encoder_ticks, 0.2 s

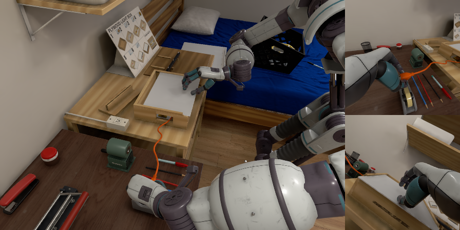R joints 66 27 -88 129 -31 -81 78, 546 132 118, 62 21 -76, 72 24 65, 32, tips 22 33 152, 34 86 154, 9 85 154. L joints 65 96 -77 87 165 -34 -50, 542 663 93, 7 -53 -84, -100 -4 -6, 10, tips 22 -35 153, 24 -75 155, 9 -56 78. Torso joints 477. Base. Camera 379 1039 764, 20 -72 -66, -95 -30 4
2799,2360,1050,3521,1696,1124,2934,32,22,33,152,34,86,154,9,85,154,2793,3146,1178,3043,3924,1661,1484,10,22,-35,153,24,-75,155,9,-56,78,477,0,0,2048

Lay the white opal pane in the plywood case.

2803,2361,1058,3507,1705,1140,2936,36,21,30,153,34,85,154,8,86,154,2793,3145,1178,3042,3924,1660,1484,0,25,-58,146,28,-53,147,9,-55,79,477,0,0,2048
